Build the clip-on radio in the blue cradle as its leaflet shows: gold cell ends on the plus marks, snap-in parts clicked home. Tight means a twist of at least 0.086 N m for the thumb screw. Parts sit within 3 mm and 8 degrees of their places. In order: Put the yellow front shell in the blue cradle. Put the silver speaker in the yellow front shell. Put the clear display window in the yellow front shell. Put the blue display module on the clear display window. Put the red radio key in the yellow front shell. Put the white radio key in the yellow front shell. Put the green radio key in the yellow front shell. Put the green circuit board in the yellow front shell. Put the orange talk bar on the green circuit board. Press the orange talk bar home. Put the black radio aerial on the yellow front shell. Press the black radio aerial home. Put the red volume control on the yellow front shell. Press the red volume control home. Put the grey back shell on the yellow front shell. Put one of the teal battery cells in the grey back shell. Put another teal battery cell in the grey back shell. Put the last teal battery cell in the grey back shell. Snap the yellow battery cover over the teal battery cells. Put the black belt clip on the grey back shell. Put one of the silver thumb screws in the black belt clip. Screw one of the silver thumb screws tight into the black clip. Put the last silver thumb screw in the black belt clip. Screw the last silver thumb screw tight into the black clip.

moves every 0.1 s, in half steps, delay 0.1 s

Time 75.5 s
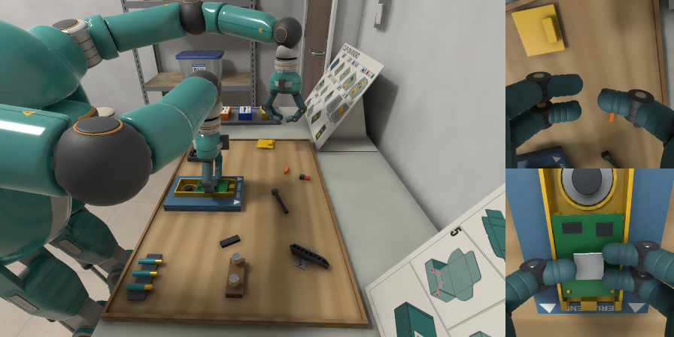C533 R476602384498600497501503600018t500482629i512517630m488517631e464540311 L525582438501600501593500463011t500515630i512487631m488486630e460515474

Rt500501500i500499500m500499500
R500498500t500500501i500499500m500500499
R500496500t500498500i500502500m500502500
R500496500t500497500i500503500m500503500
R500494500t500498499
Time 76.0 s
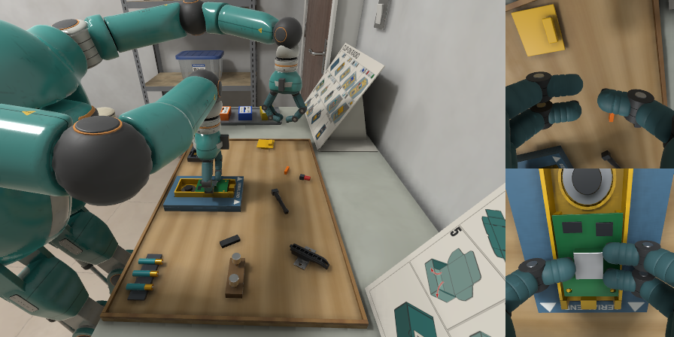C533 R476601384498600497501503600021t500480630i512518631m488518631e464540311 L525582438501600501593500463011t500515630i512487631m488486630e460515474

R500490500m500502500
R500480500
R500472500
R500476500t500500501
R500484500
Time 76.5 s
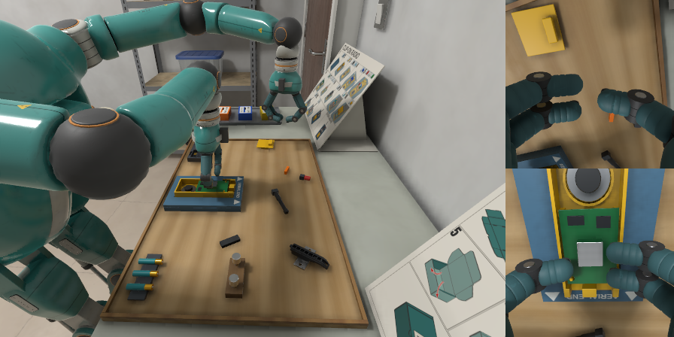C533 R476596384498600497501503600024t500479629i512520631m488520631e464538311 L525582438501600501593500463011t500515630i512487631m488486630e460515474

hold
R500498500
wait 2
R504496493499504502500t500501499i500499499m500499499 L500502494
R512490481500512500500t500503499i500497499m500497499 L501508484499500498500
R530476454500530500500t500501500i500499500m500499500 L500522458495500490500
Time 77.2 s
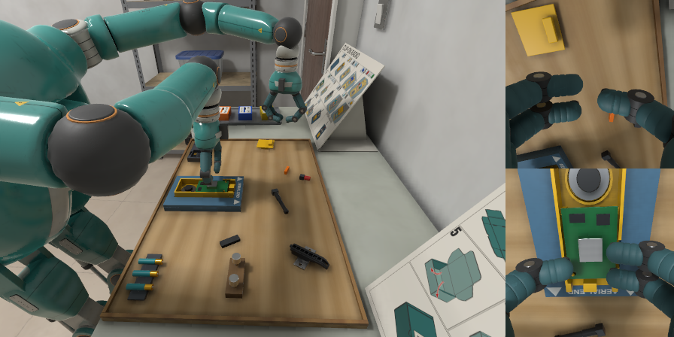C533 R476595383497600497502503600024t500479630i512520631m488520631e464536311 L525582438501600501593500463011t500515630i512487631m488486630e460515474

R548464428500546500500t500502499i500498499m500498499 L500536434492500483500
R562456410502558499500t500502499m500498499 L500546415492500479500
R567456397501566498500t500499500i500500501m500499500e479470427 L500552406492500477500
R571466391501570498500t500501500i500499500m500498500e478472433 L501550419493500481500
R573478392501572498500t500501500i500498500 L499542439494500486500
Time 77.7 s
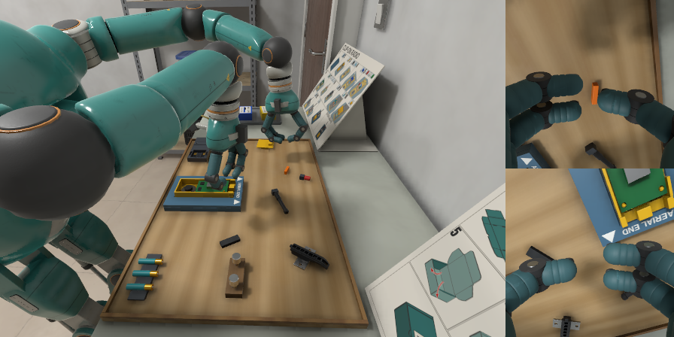C533 R490586364497600499544502590019t500481629i512518630m488518630e461531296 L525592420516599495591484463011t500515630i512487631m488486630e462519471

R570490393501570498500t500500501i500499500m500500501 L499526466495500490500
R570498395499566498500t500502500i500498500m500499500 L501512490
R563500404499562498500t500500501i500500501 L501506498
R555500418499554498500t500502499i500498500m500498499 L500502500
R537500444499536498500t500501500i500499500m500499500
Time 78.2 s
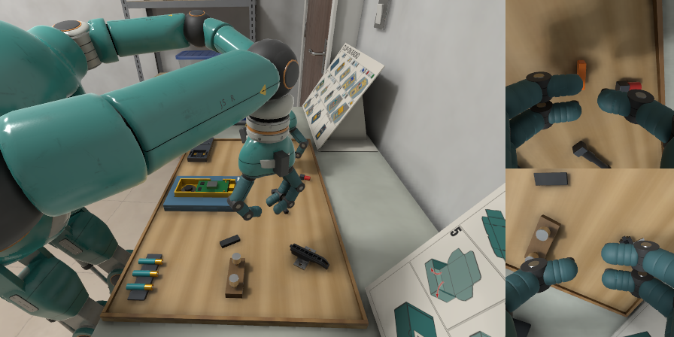C533 R509583336498600500589501545017t500482629i512517630m488516630e455529284 L525599411523597492590475463011t500515630i512487631m488486630e464523469

R518500472500518500500
R507500490500506500500
hold
hold
hold
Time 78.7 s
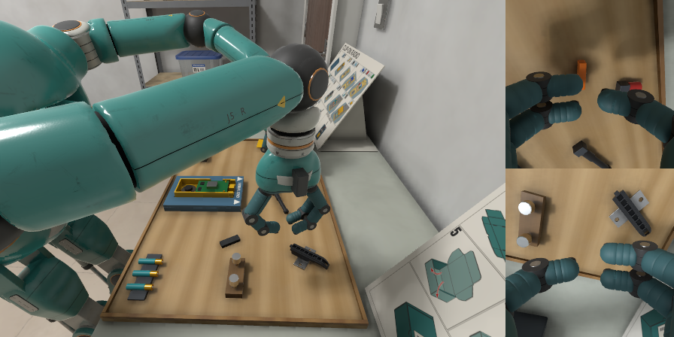C533 R514583328499600500596501528015t500483629i512516630m488516630e455529283 L525599411523597492590475463011t500515630i512487631m488486630e464523469

L500510500
L500520500
L500526500
L501524498
L500524500
L500522500
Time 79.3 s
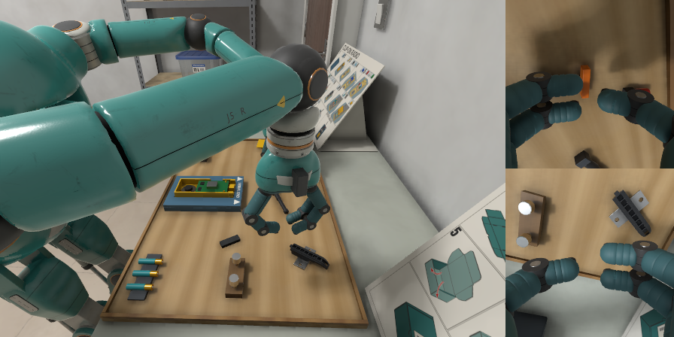C533 R514583328499600500596501529015t500483629i512516630m488516630e455529283 L525603411523597492590476463011t500515630i512487631m488486630e464525468

L500516500
L500510500
L500506500
hold
hold
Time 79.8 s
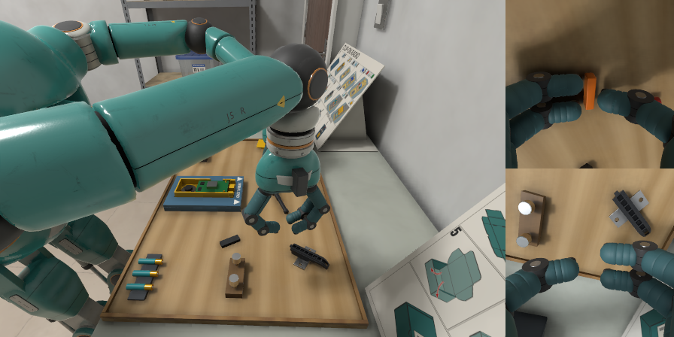C533 R514583328499600500596501529015t500483629i512516630m488516630e455529283 L525607411523597492590475463011t500515630i512487631m488486630e464527468

hold
Lt500495500i500506500m500504501
hold
Lt500495500m500505501
Lt500496500i500506500m500505500
Lt500500499i500502499m500501499
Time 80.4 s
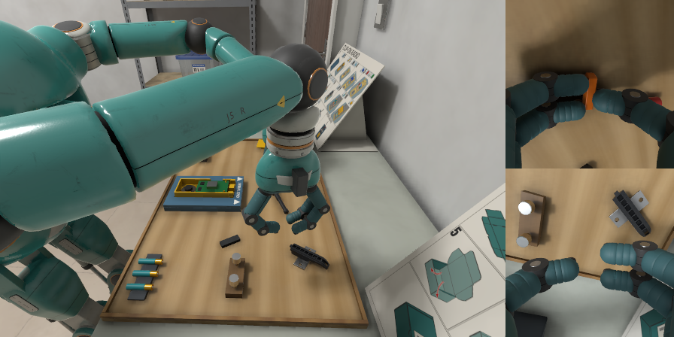C533 R514583328499600500596501529015t500483629i512516630m488516630e455529283 L525607411523597492590475463003t500511630i512491632m488490631e464527468

Li500502498m500501498
hold
Lt500499499
hold
hold
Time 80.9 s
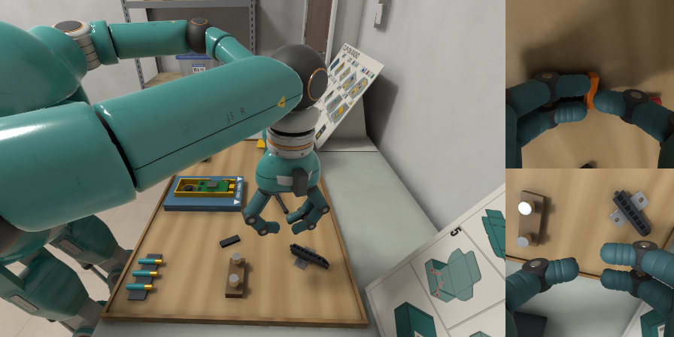C533 R514583328499600500596501529015t500483629i512516630m488516630e455529283 L525607411523597492590475463003t500511629i512492631m488491630e464527468

hold
L500498500
hold
L502496501
L500494500
L498492499
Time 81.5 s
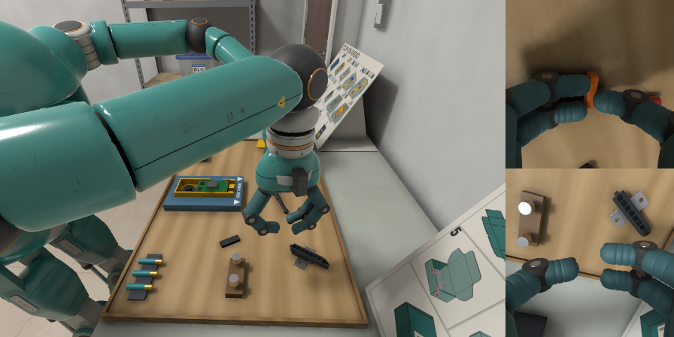C533 R514583328499600500596501529015t500483629i512516630m488516630e455529283 L525607411523597492590476463002t500511629i512492631m488491630e464527468

L489484495502508501500e497482503
L474472490502520501500
L448464479502540499500
L421464471505560497500
L404470464506574495500
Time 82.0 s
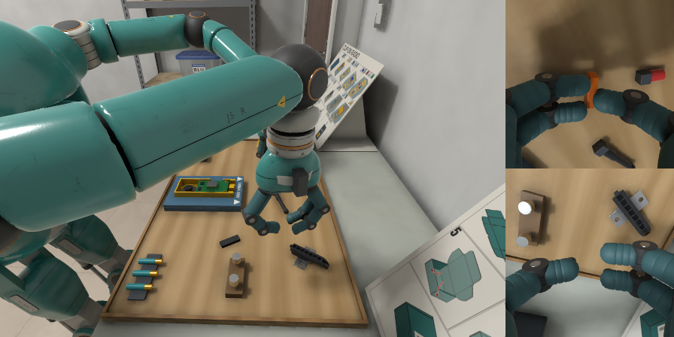C533 R514583327499600500596501529015t500483629i512516630m488516630e455529283 L521602409522597490585476454002t500511629i512492631m488491630e463523470

L395482459504580495500
L391492458504582495500e489482518
L395496459504582495500
L405498462502574494500
L421504471501560496500
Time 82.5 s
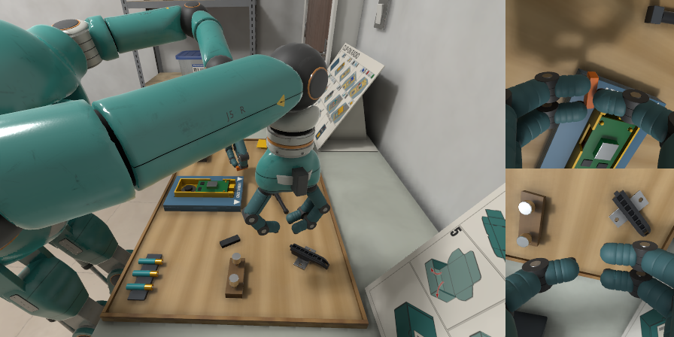C533 R514582328499600500596501529015t500483629i512516630m488516630e455528283 L492596397516597480526476406002t500511629i512492631m488491630e460517476

L451502482501538498500
L476504489500520500500
L491504495
hold
hold
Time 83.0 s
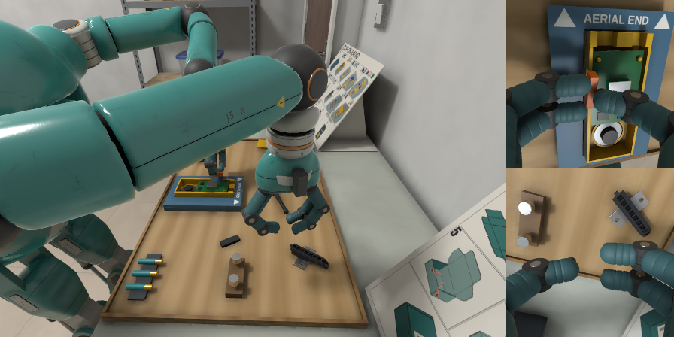C533 R514583328499600500596501529015t500483629i512516630m488516630e455529283 L479597392510597476494477403002t500511629i512492631m488491630e460518475

L500504500501500502500
L498508499
L498508499501502502500
L500508500
hold
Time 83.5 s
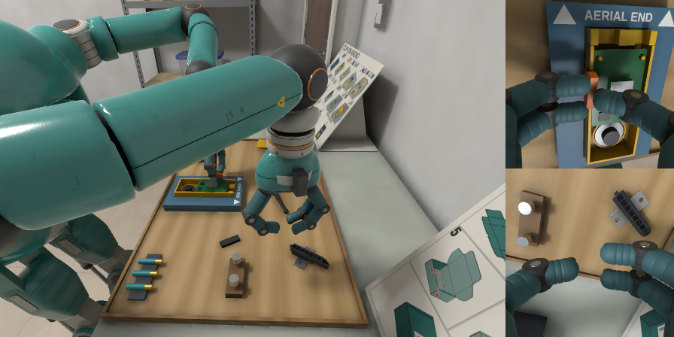C533 R514583328499600500596501529015t500483629i512516630m488516630e455529283 L479599392509597477494477403002t500511629i512492631m488491630e460519475

hold
L498500501
L498502501
hold
hold
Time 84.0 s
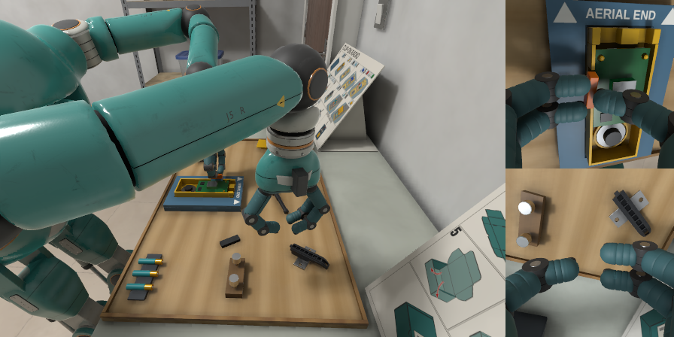C533 R514583328499600500596501529015t500483629i512516630m488516630e455529283 L479599392508597477494477403002t500511629i512492631m488491630e460519475

L500502500501500504500
L502506499501500511500
L502508499502500515500
L502508501502500515500
L502506501499500510500
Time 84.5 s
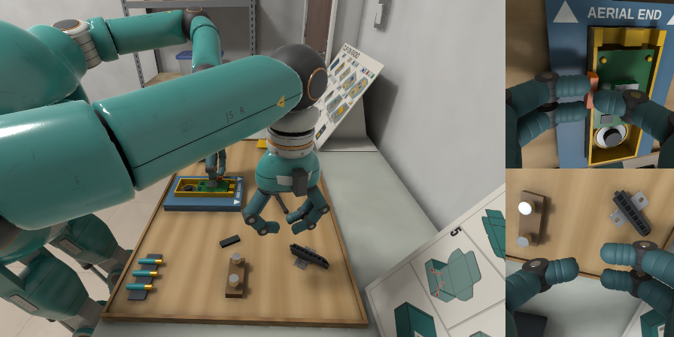C533 R514583328499600500596501529015t500483629i512516630m488516630e455529283 L479601392502597478495478403002t500511629i512492631m488491630e461521474

hold
L500502500
hold
hold
hold
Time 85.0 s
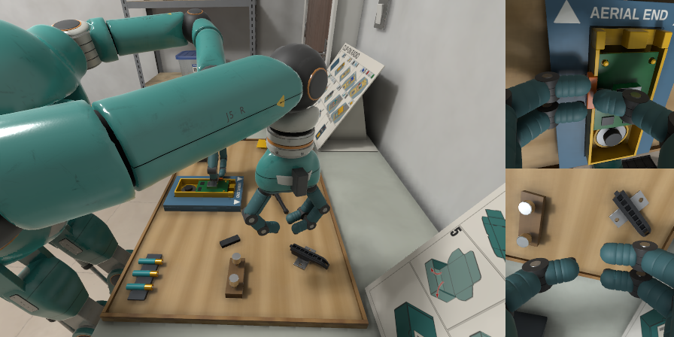C533 R514583328499600500596501529015t500483629i512516630m488516630e455529283 L479601392498597477496477403002t500511629i512492630m488491630e461522474

Lt500499500i500500501
Lt500502500i500498500m500498500
Lt500503500i500497500
Lm500498500
Lt500501500i500496500m500498500
